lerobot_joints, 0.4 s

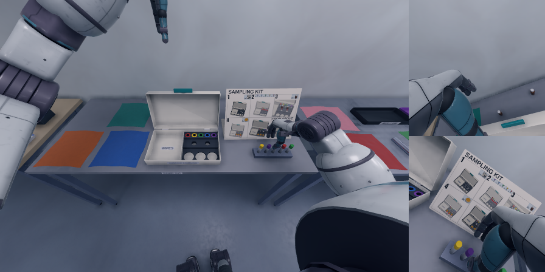R joints -7 44 22 134 35 -83 30, 458 -454 133, 0 0 -100, 97 -24 0, 50, tips 21 23 154, 30 94 155, 6 94 154. L joints 99 17 -55 86 49 -104 51, 785 -22 530, -1 0 -100, -100 0 1, 119, tips 22 14 152, 30 -130 154, 6 -130 154. Torso joints 548. Base. Head -14 50. Camera 130 -19 673, 62 -15 -77, -24 -97 0
{"right_j1.pos": -7.4, "right_j2.pos": 44.1, "right_j3.pos": 21.6, "right_j4.pos": 134.2, "right_j5.pos": 35.0, "right_j6.pos": -83.2, "right_j7.pos": 29.6, "right_grip.pos": 42, "right_thumb_x.pos": 21.2, "right_thumb_y.pos": 23.1, "right_thumb_z.pos": 153.5, "right_index_x.pos": 29.7, "right_index_y.pos": 93.6, "right_index_z.pos": 154.8, "right_middle_x.pos": 5.9, "right_middle_y.pos": 93.7, "right_middle_z.pos": 154.3, "left_j1.pos": 98.7, "left_j2.pos": 16.7, "left_j3.pos": -54.6, "left_j4.pos": 85.6, "left_j5.pos": 49.3, "left_j6.pos": -104.4, "left_j7.pos": 51.2, "left_grip.pos": 100, "left_thumb_x.pos": 21.5, "left_thumb_y.pos": 13.6, "left_thumb_z.pos": 151.9, "left_index_x.pos": 29.9, "left_index_y.pos": -129.6, "left_index_z.pos": 153.6, "left_middle_x.pos": 5.8, "left_middle_y.pos": -130.2, "left_middle_z.pos": 154.5, "t1.pos": 548.1, "forward.pos": 0.0, "left.pos": 0.0, "turn_left.pos": 0.0, "pan.pos": -14.0, "tilt.pos": 50.0}

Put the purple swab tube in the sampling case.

{"right_j1.pos": -8.3, "right_j2.pos": 42.6, "right_j3.pos": 19.6, "right_j4.pos": 132.7, "right_j5.pos": 32.3, "right_j6.pos": -81.0, "right_j7.pos": 29.4, "right_grip.pos": 42, "right_thumb_x.pos": 21.4, "right_thumb_y.pos": 23.5, "right_thumb_z.pos": 153.2, "right_index_x.pos": 29.7, "right_index_y.pos": 93.6, "right_index_z.pos": 154.8, "right_middle_x.pos": 5.9, "right_middle_y.pos": 93.7, "right_middle_z.pos": 154.0, "left_j1.pos": 98.7, "left_j2.pos": 16.7, "left_j3.pos": -54.6, "left_j4.pos": 85.6, "left_j5.pos": 49.3, "left_j6.pos": -104.4, "left_j7.pos": 51.2, "left_grip.pos": 100, "left_thumb_x.pos": 21.5, "left_thumb_y.pos": 13.6, "left_thumb_z.pos": 151.9, "left_index_x.pos": 29.9, "left_index_y.pos": -129.6, "left_index_z.pos": 153.6, "left_middle_x.pos": 5.8, "left_middle_y.pos": -130.2, "left_middle_z.pos": 154.5, "t1.pos": 548.0, "forward.pos": 0.0, "left.pos": 0.0, "turn_left.pos": 0.0, "pan.pos": -14.0, "tilt.pos": 50.0}
